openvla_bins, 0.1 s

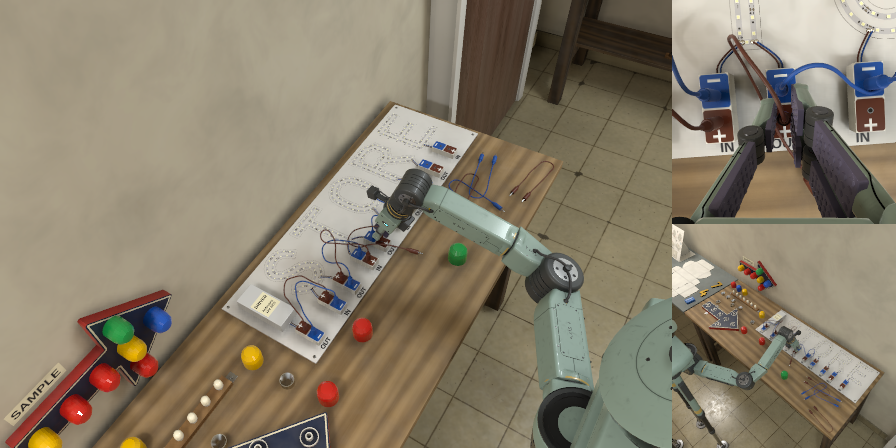R 115 21 1556, -23 40 88, 61 -65 46, 12. Base. Camera 2102, -8 -62 -78

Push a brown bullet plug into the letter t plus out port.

128 128 128 127 130 127 12 128 128 128
